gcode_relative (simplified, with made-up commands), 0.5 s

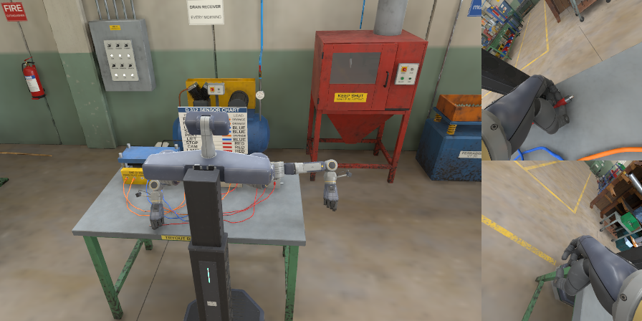R 286 -612 76, 0 -2 -100, -100 -3 0, 9, tips 17 30 107, 18 64 108, 6 44 74, -10 40 66, -22 39 59. L 142 369 -5, -1 3 -100, 98 21 0, 3, tips 17 -34 106, 18 -60 107, 6 -44 74, -10 -40 66, -22 -39 60. Base. Camera -1169 -307 1232, 85 12 -51, 12 -99 -3

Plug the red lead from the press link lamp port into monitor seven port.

T1 G91 G1 X0.1 Y0.3 Z0.2
T2 G91 G1 X0.0 Y0.0 Z0.0 A0.0 B0.0 C0.0 S0.0
T2 M100 (thumb) 2.1 -17.9 -9.0
T2 M100 (index) 3.5 15.9 -8.9
T2 M100 (middle) 0.1 0.1 -5.2
T2 M100 (ring) 0.1 0.1 -5.7
T2 M100 (little) 1.6 -0.3 -5.0
